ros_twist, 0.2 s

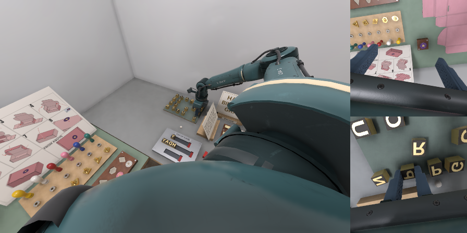R 384 -505 31, 0 0 -100, 32 -95 0, 23. L 433 392 400, 0 0 -100, 0 100 0, 110. Base. Head -41 49. Camera 88 -51 591, 49 -43 -75, -66 -75 0

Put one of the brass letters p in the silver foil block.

right_twist: {linear: {x: -0.004, y: 0.010, z: 0.165}, angular: {x: 0.00, y: 0.00, z: 0.00}}
right_gripper: {position: 0.000}
left_twist: {linear: {x: 0.000, y: 0.000, z: 0.000}, angular: {x: 0.00, y: 0.00, z: 0.00}}
left_gripper: {position: 0.110}
cmd_vel: {linear: {x: 0.000, y: 0.000}, angular: {z: 0.00}}
head: {pan: 0.00, tilt: 0.00}
